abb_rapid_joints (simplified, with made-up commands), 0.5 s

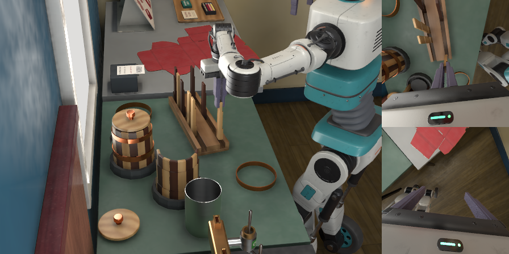R joints -17 130 24 114 -54 77 -145, 381 -318 321, 0 0 -100, 0 -100 0, 128. L joints 112 82 -112 131 92 -88 14, 324 336 194, 1 0 -100, -56 -83 0, 7. Torso joints 380. Base. Camera -516 1555 1130, 51 -64 -57, -78 -62 0
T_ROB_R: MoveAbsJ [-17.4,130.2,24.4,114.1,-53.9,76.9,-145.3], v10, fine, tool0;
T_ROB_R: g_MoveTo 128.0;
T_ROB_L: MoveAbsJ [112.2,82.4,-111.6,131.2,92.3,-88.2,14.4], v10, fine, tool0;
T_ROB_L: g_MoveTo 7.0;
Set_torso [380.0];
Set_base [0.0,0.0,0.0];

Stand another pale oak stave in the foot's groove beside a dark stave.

T_ROB_R: MoveAbsJ [-17.4,130.2,24.4,114.0,-53.8,77.0,-145.3], v10, fine, tool0;
T_ROB_L: MoveAbsJ [117.3,103.9,-108.2,126.9,89.7,-100.6,-12.5], v300, fine, tool0;
T_ROB_L: g_MoveTo 0.0;
Set_base [-0.1,0.0,0.0];
